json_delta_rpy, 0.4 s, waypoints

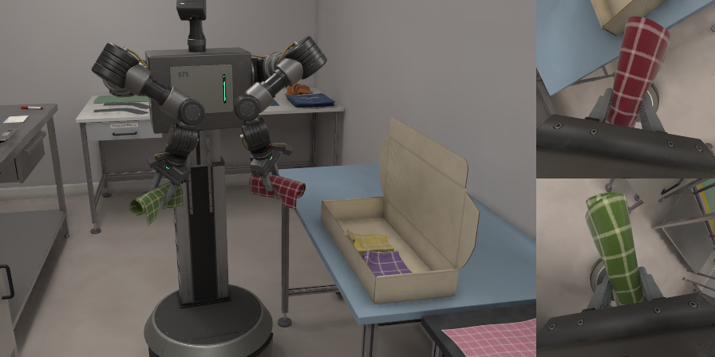R 407 -183 176, -28 -33 -90, -62 -65 44, 45. L 410 174 176, -28 34 -90, 65 -63 -44, 45. Base. Camera 1983 -273 776, -91 25 -34, 27 96 -1

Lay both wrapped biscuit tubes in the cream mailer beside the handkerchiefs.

{"right": {"position": {"x": -0.1, "y": 0.0, "z": 0.3}, "grip": 0.37}, "left": {"position": {"x": -0.1, "y": -0.1, "z": 0.3}, "grip": 0.36}, "base": {"forward": 0.0, "left": 0.0, "turn_left": -4.1}}
